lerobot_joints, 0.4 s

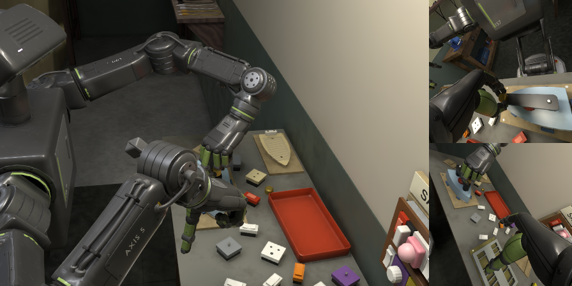R joints 128 78 -93 120 108 -78 12, 377 -274 213, 0 1 -100, 82 57 0, 96, tips 15 -12 123, 23 106 124, 6 106 125, -10 40 66, -21 39 60. L joints 107 14 -101 68 145 -94 -95, 437 17 127, 0 0 -100, 86 52 0, 16, tips 15 -31 124, 24 -61 125, 6 -62 126, -10 -40 63, -21 -40 56. Torso joints 270. Base. Camera 271 -856 782, 15 82 -55, 99 -16 3
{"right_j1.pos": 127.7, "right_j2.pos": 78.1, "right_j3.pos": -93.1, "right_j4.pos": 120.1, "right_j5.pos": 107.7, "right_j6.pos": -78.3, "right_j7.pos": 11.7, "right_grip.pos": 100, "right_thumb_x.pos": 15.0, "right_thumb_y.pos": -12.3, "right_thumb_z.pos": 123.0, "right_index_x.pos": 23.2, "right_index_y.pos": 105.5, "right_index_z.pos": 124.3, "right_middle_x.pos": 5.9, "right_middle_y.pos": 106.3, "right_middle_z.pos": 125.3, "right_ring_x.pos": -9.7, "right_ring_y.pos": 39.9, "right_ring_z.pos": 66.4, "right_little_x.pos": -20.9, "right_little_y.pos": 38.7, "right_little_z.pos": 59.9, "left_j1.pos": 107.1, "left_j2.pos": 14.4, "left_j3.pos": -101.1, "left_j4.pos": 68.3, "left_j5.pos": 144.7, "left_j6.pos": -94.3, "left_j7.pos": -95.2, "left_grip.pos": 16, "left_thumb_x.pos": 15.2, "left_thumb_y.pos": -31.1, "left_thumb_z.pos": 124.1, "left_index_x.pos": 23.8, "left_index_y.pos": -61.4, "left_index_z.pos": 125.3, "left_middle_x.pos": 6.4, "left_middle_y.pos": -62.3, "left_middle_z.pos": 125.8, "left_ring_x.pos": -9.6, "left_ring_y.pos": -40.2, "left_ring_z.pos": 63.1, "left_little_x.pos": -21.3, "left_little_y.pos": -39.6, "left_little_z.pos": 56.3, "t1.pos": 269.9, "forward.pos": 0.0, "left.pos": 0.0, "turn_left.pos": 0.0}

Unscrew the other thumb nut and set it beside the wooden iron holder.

{"right_j1.pos": 127.7, "right_j2.pos": 78.1, "right_j3.pos": -93.1, "right_j4.pos": 119.9, "right_j5.pos": 107.8, "right_j6.pos": -78.5, "right_j7.pos": 11.6, "right_grip.pos": 100, "right_thumb_x.pos": 14.9, "right_thumb_y.pos": -12.0, "right_thumb_z.pos": 123.1, "right_index_x.pos": 23.3, "right_index_y.pos": 105.6, "right_index_z.pos": 124.3, "right_middle_x.pos": 5.5, "right_middle_y.pos": 106.3, "right_middle_z.pos": 125.3, "right_ring_x.pos": -9.8, "right_ring_y.pos": 39.9, "right_ring_z.pos": 66.7, "right_little_x.pos": -21.2, "right_little_y.pos": 38.9, "right_little_z.pos": 60.3, "left_j1.pos": 113.1, "left_j2.pos": 29.3, "left_j3.pos": -105.1, "left_j4.pos": 91.4, "left_j5.pos": 138.1, "left_j6.pos": -60.8, "left_j7.pos": -51.2, "left_grip.pos": 1, "left_thumb_x.pos": 16.0, "left_thumb_y.pos": -45.5, "left_thumb_z.pos": 119.2, "left_index_x.pos": 22.1, "left_index_y.pos": -53.6, "left_index_z.pos": 122.6, "left_middle_x.pos": 6.0, "left_middle_y.pos": -53.3, "left_middle_z.pos": 122.4, "left_ring_x.pos": -9.6, "left_ring_y.pos": -40.2, "left_ring_z.pos": 59.7, "left_little_x.pos": -20.3, "left_little_y.pos": -40.6, "left_little_z.pos": 54.4, "t1.pos": 268.9, "forward.pos": -0.1, "left.pos": 0.1, "turn_left.pos": 0.0}
